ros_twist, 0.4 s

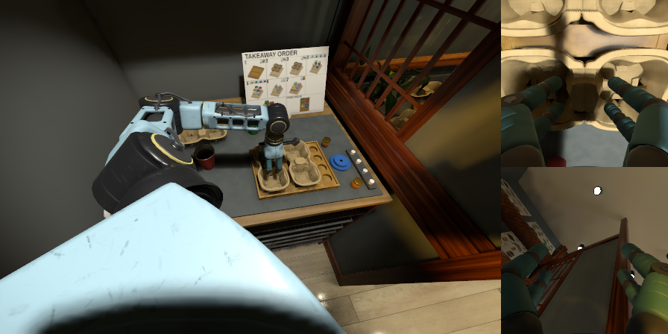R 370 -227 1410, 10 33 94, 4 -94 33, 85, tips 18 -50 131, 19 50 131, -19 50 131, -19 -50 131. L 411 323 921, 1 0 -100, -51 -86 0, 52, tips 19 34 131, 19 -34 131, -19 -34 130, -19 34 131. Base. Head 51 55. Camera 98 57 1480, 36 44 -82, 78 -63 0

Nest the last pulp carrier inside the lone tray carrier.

right_twist: {linear: {x: 0.001, y: -0.001, z: 0.000}, angular: {x: 0.00, y: 0.00, z: 0.00}}
right_gripper: {position: 0.085}
right_thumb: {thumb_x: 0.000, thumb_y: 0.000, thumb_z: 0.000}
right_index: {index_x: 0.000, index_y: 0.000, index_z: 0.000}
right_middle: {middle_x: 0.000, middle_y: 0.000, middle_z: 0.000}
right_ring: {ring_x: 0.000, ring_y: 0.000, ring_z: 0.000}
left_twist: {linear: {x: -0.045, y: 0.136, z: 0.101}, angular: {x: 0.02, y: 0.01, z: -0.60}}
left_gripper: {position: 0.056}
left_thumb: {thumb_x: 0.000, thumb_y: 0.000, thumb_z: 0.000}
left_index: {index_x: 0.000, index_y: 0.000, index_z: 0.000}
left_middle: {middle_x: 0.000, middle_y: 0.000, middle_z: 0.000}
left_ring: {ring_x: 0.000, ring_y: 0.000, ring_z: 0.000}
cmd_vel: {linear: {x: 0.000, y: 0.000}, angular: {z: 0.000}}
head: {pan: 0.00, tilt: 0.00}
